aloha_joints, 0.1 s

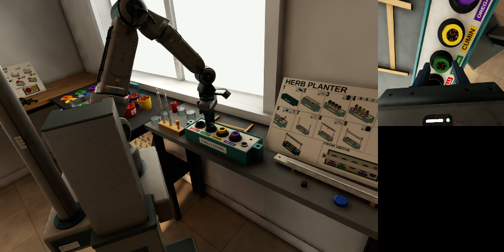R joints 39 32 -31 119 27 36 40, 250 -394 101, 0 -1 -100, -79 62 0, 46. Torso joints 569. Base. Camera -617 -125 624, 85 -17 -50, -27 -95 -14
[0.676, 0.554, -0.539, 2.071, 0.466, 0.631, 0.701, 0.42, 0.569, 0.000, 0.000, 0.000]

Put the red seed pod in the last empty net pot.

[0.594, 0.541, -0.564, 2.037, 0.442, 0.681, 0.792, 0.42, 0.569, 0.000, 0.000, 0.000]
